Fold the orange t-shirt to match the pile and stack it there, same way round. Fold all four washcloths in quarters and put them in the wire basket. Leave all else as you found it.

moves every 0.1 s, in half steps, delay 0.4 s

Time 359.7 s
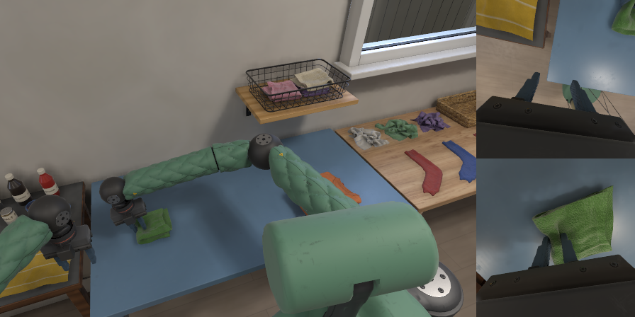C539 R410726429516598506593483533021e525648446 L390691371500600500595500532061e353646252

R506504500
R506504500500500500495
R506504500500500500495
R504504500500500500495
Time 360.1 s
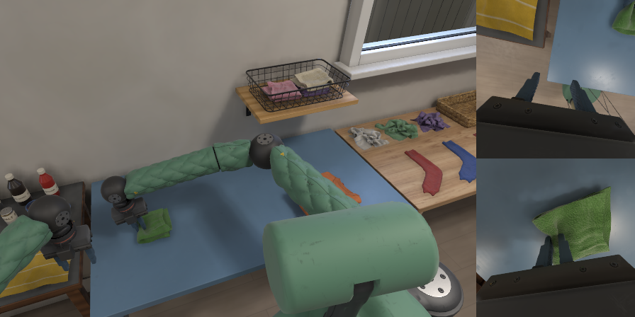C539 R411726429516599505593483533012e526648446 L390691371500600500595500532061e353646252

R504502500
hold
hold
hold
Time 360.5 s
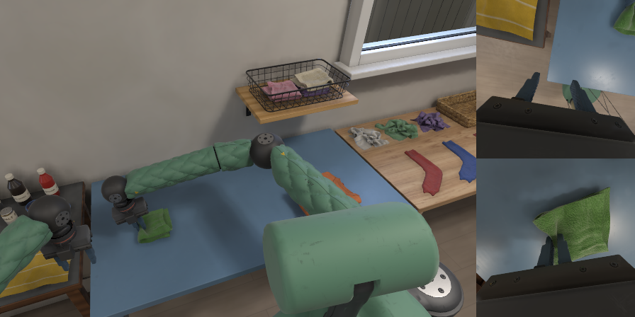C539 R412726429516599505593483533009e526648446 L390691371500600500595500532061e353646252

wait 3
R504498500
R504496500
R506492500
R506486500
R508478501
R510470502
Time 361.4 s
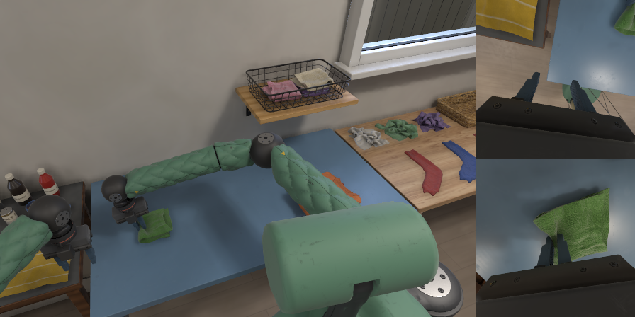C539 R412725429516599505593483533008e526648447 L390691371500600500595500532061e353646252

R512462502
R516458504501500503500
R520456503500500504500
R525454503500502504500
